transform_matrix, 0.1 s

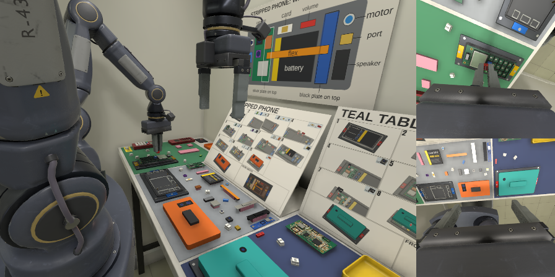R 339 -165 295, 0 0 -100, 0 -100 0, 110. L 348 304 63, 0 0 -100, -96 -27 0, 8. Base. Camera 114 -512 348, 48 83 -28, 87 -50 3
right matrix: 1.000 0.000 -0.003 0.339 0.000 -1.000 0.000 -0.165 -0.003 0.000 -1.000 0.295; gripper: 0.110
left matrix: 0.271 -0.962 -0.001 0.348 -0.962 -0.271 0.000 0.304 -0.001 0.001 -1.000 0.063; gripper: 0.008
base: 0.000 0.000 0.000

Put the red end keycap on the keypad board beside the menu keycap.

right matrix: 1.000 0.000 -0.001 0.339 0.000 -1.000 0.000 -0.165 -0.001 0.000 -1.000 0.295
left matrix: 0.032 -0.999 -0.001 0.340 -0.999 -0.032 0.002 0.291 -0.002 0.001 -1.000 0.056; gripper: 0.006
base: 0.000 0.000 -0.001
